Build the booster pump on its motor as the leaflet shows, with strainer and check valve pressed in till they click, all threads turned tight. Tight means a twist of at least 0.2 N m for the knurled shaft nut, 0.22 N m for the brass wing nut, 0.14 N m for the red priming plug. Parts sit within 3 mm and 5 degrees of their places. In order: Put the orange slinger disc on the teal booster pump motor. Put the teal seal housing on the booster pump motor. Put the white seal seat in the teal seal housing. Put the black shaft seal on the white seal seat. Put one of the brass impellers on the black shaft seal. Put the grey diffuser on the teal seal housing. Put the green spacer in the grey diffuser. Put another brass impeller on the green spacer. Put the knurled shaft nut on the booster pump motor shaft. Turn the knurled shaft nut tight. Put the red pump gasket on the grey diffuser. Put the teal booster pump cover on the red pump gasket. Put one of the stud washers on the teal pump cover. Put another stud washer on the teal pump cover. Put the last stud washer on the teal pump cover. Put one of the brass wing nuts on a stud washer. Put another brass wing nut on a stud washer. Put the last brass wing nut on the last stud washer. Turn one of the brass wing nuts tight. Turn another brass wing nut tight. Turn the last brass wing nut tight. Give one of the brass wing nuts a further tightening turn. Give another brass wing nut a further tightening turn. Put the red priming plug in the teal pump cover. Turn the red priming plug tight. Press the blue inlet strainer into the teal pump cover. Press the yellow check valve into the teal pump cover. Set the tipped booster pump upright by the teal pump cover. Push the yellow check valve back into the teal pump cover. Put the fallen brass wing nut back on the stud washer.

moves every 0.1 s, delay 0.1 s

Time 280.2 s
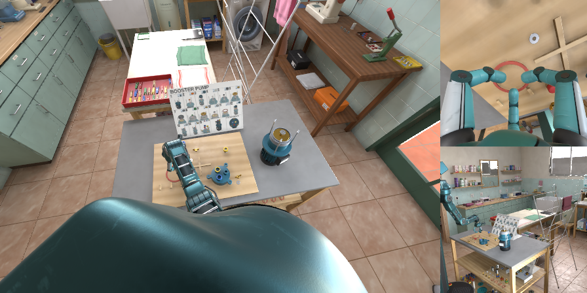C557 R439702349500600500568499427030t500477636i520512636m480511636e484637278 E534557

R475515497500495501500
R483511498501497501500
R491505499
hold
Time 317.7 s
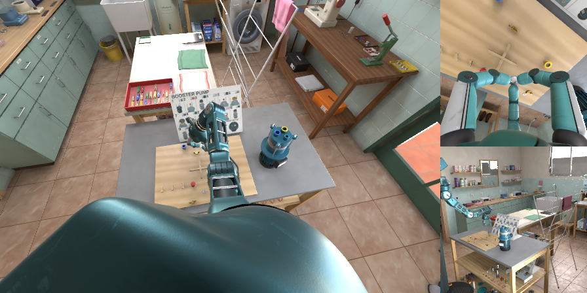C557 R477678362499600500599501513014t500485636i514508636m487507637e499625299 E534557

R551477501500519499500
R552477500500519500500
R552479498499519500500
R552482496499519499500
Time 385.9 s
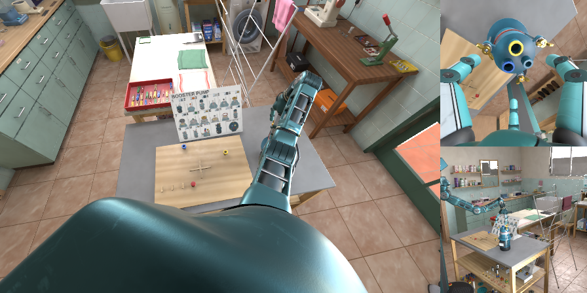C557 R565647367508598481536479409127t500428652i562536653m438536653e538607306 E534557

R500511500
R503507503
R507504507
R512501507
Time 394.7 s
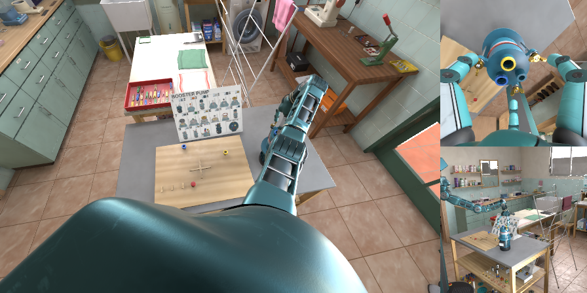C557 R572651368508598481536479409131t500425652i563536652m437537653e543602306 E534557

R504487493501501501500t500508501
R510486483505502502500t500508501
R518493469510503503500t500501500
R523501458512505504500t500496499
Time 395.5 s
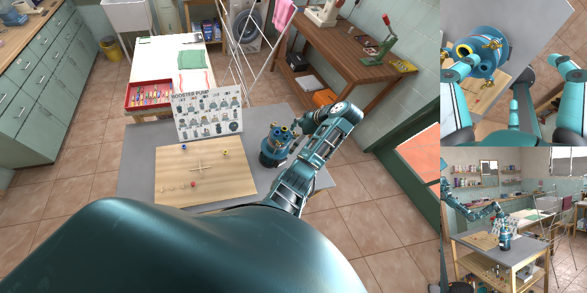C557 R584649350501600500526500404129t500428652i563536652m437537653e548620289 E534557

R503504494
hold
hold
hold
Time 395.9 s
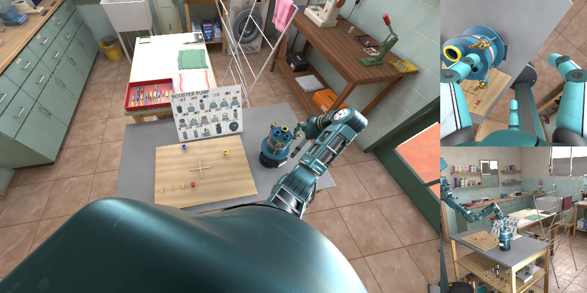C557 R586651345500600500521500402130t500427652i563536652m437537653e549622285 E534557

hold
hold
R500499500
hold
hold
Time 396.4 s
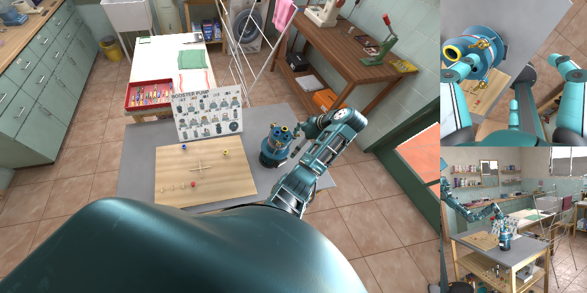C557 R586651345500600500521500402130t500427652i563536652m437537653e549622285 E534557

hold
R500505500
R500510500
R500511500
R500509501
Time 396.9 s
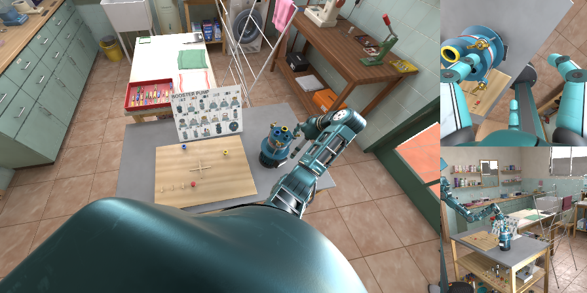C557 R586653345500600500521500402130t500427652i563536652m437537653e548622285 E534557

R500506507
R500503513
R504500515
R509500513
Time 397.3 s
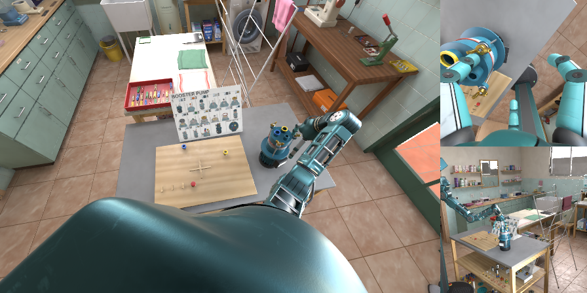C557 R586655347500600500521500402130t500427652i563536652m437537653e548622286 E534557

R515500509
R518500504t500497500
R518500496t500497500
R515500490
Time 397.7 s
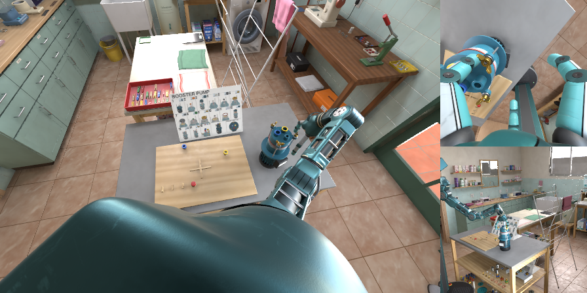C557 R591655352500600500522500402130t500427652i563536652m437537653e552616289 E534557

R510500484
R504500481
R497500482t500504500
R491500484t500506500
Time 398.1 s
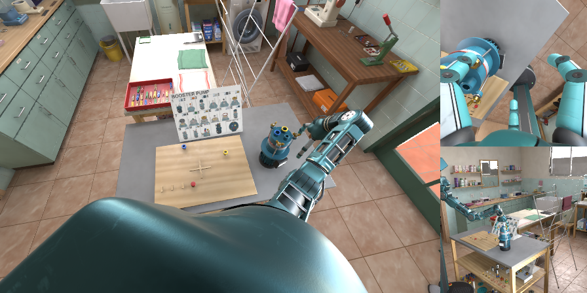C557 R595655347500600500522500402133t500422652i563536652m437537653e553618286 E534557

R486500489t500507501
R482500495t500506501
R482500503t500504501
R484500510
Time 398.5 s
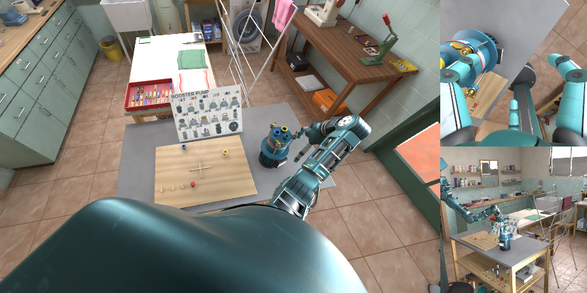C557 R590655343500600500520500402129t500428652i563536652m437537653e549623283 E534557

R489501515t500499500
R496501518t500497500
R504500517t500495499
R510500515t500493499
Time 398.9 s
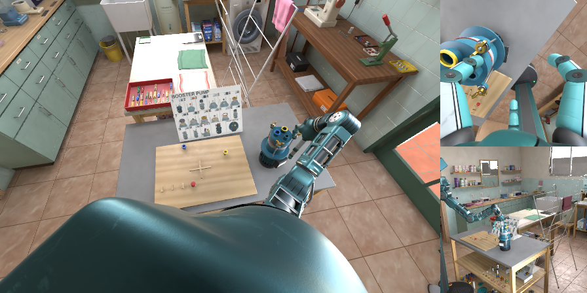C557 R586656348500600500521500402126t500433653i563536652m437537653e548622286 E534557

R515500509t500492499
R518500503t500493499
R519499496t500495499
R516500490
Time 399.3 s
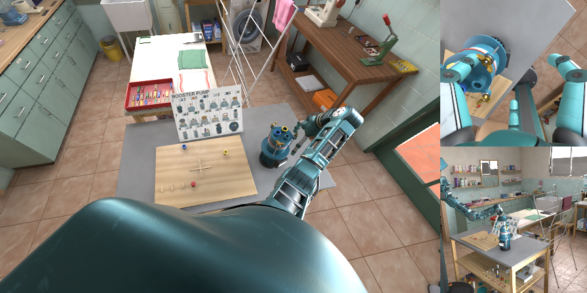C557 R591656352500600500522500402131t500426652i563536652m437537653e551617289 E534557

R511500485
R505500482t500502500
R498500482t500505501
R491500484t500507501
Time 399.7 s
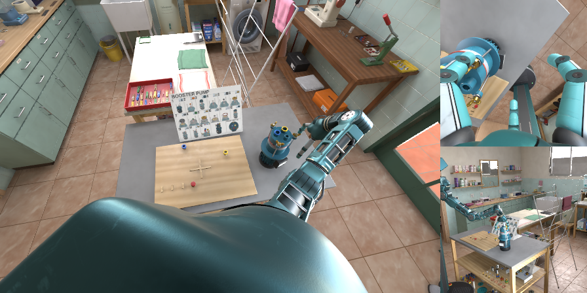C557 R594656348500600500522500402134t500421651i563536652m437537653e553618286 E534557

R486500489t500508502
R482501494t500508502
R481501501t500506502
R483500508t500503501
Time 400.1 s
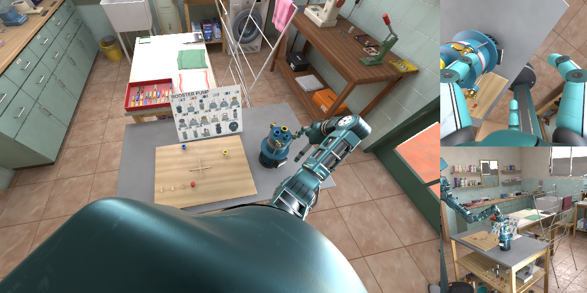C557 R590656343500600500520500402129t500427652i563536652m437537653e549623283 E534557

R488500514
R494501517t500497499
R499501511t500495499
R500500505t500493499
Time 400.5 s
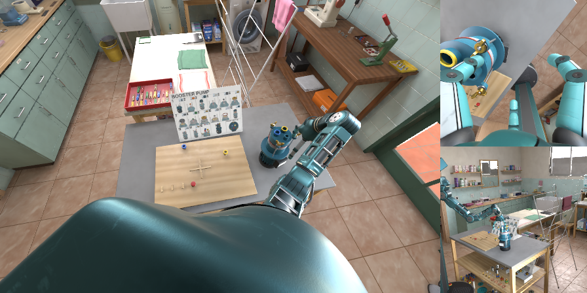C557 R586656347500600500521500402125t500434654i563536652m437537653e548622286 E534557

Rt500492499
Rt500492498
Rt500493498
Rt500495499
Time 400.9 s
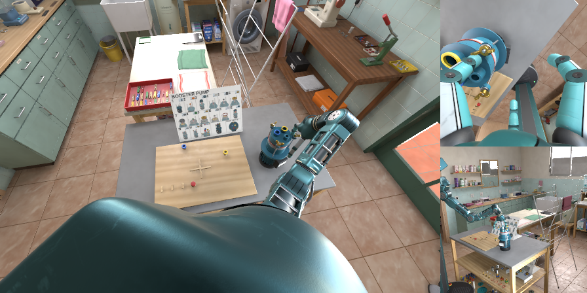C557 R585656349500600500521500402129t500428653i563536652m437537653e547622286 E534557

hold
Rt500496499
R503500503
R507500509
